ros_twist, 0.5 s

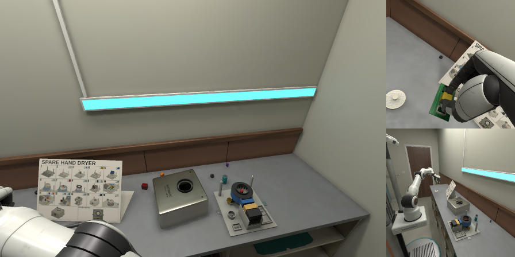R 504 723 246, 4 18 -98, 99 13 6, 4, tips 23 48 176, 22 83 178, 10 64 89, -14 61 79, -31 59 73. Base. Camera 30 138 776, 86 -21 -47, -24 -97 0

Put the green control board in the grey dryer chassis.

twist: {linear: {x: -0.012, y: -0.212, z: 0.018}, angular: {x: -0.01, y: 0.01, z: -0.06}}
gripper: {position: 0.000}
thumb: {thumb_x: 0.000, thumb_y: 0.000, thumb_z: 0.000}
index: {index_x: 0.000, index_y: 0.000, index_z: 0.000}
middle: {middle_x: 0.000, middle_y: 0.000, middle_z: 0.000}
ring: {ring_x: 0.000, ring_y: 0.000, ring_z: 0.000}
little: {little_x: 0.000, little_y: 0.000, little_z: 0.000}
cmd_vel: {linear: {x: 0.000, y: 0.000}, angular: {z: 0.000}}
